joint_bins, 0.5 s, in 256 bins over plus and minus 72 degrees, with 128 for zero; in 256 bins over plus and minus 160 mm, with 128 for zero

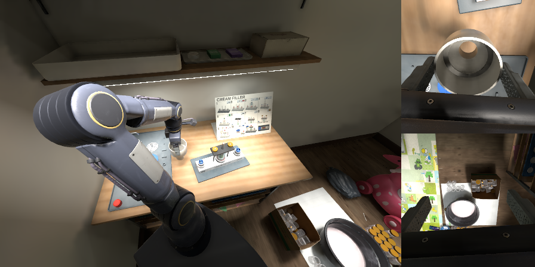R joints -20 -8 -25 102 -24 85 26, 326 -345 342, 0 0 -100, 47 88 0, 110. L joints 10 -6 -27 119 -23 56 113, 258 426 206, 0 1 -100, -65 -76 -1, 91. Torso joints 556. Base. Head 43 47. Camera 29 54 749, 50 46 -73, 68 -73 0

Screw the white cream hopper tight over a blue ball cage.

128 128 128 128 128 128 128 255 117 136 151 131 126 129 209 204 128 128 128 128 128 128
